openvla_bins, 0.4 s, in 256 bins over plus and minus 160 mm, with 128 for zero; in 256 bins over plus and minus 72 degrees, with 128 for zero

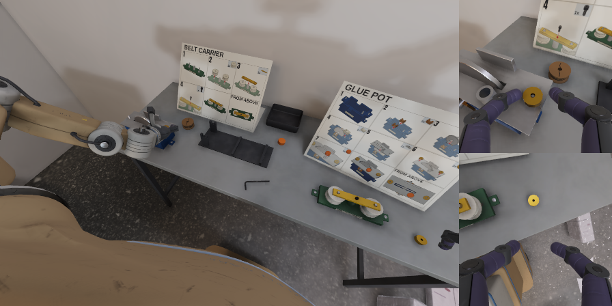R 521 231 396, 21 48 85, 68 55 -48, 39, tips 0 -28 146, 0 28 146. L -253 -103 698, -5 -32 95, 100 -5 3, 35, tips 0 26 146, 0 -26 147. Base. Head 23 53. Camera 1440, 0 -60 -80

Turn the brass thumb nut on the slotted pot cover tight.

128 128 128 128 128 128 80 128 128 128 128 128 128 126 124 125 110 129 127 72 128 128 128 128 128 128 128 128 128 128 128
